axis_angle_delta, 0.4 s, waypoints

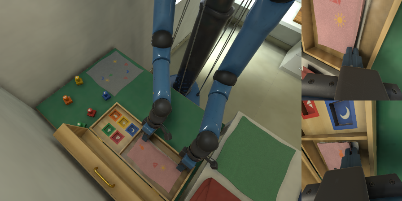R 595 114 32, 40 -1 -92, -92 1 -40, 3. L 596 323 34, 41 -1 -91, -91 1 -41, 3. Base. Camera 757 223 804, -39 -25 -89, -63 78 6

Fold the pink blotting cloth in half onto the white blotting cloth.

right position: -1.4 0.1 2.2; rotation: 0.67 -0.22 0.71 0.7; gripper: 1.8
left position: -1.1 0.1 2.1; rotation: -0.38 0.92 0.01 0.5; gripper: 1.8
base: 0.0 0.0 0.0
